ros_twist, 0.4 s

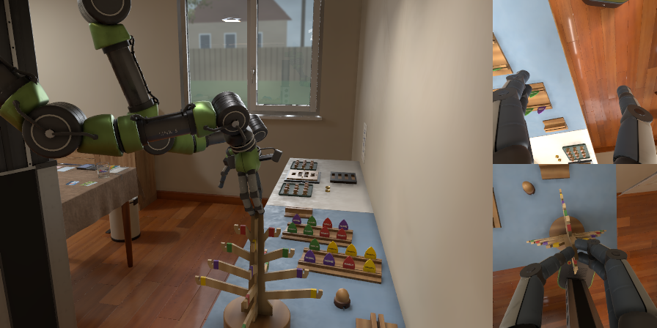R 529 256 1093, 26 -7 -96, 29 -94 15, 0, tips 0 -8 143, 12 8 146, -12 9 146. L 225 621 994, 0 0 -100, -100 0 0, 126, tips 0 75 145, 12 -74 147, -12 -74 147. Base. Camera 954 -449 1404, -53 82 -24, 84 54 0

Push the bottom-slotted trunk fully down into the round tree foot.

right_twist: {linear: {x: 0.020, y: 0.003, z: 0.031}, angular: {x: 0.00, y: 0.06, z: -0.14}}
right_gripper: {position: 0.000}
right_thumb: {thumb_x: 0.000, thumb_y: 0.000, thumb_z: 0.000}
right_index: {index_x: 0.000, index_y: 0.000, index_z: 0.000}
right_middle: {middle_x: 0.000, middle_y: 0.000, middle_z: 0.000}
left_twist: {linear: {x: 0.000, y: 0.000, z: 0.000}, angular: {x: 0.00, y: 0.00, z: 0.00}}
left_gripper: {position: 0.126}
left_thumb: {thumb_x: 0.000, thumb_y: 0.000, thumb_z: 0.000}
left_index: {index_x: 0.000, index_y: 0.000, index_z: 0.000}
left_middle: {middle_x: 0.000, middle_y: 0.000, middle_z: 0.000}
cmd_vel: {linear: {x: 0.000, y: 0.000}, angular: {z: 0.000}}
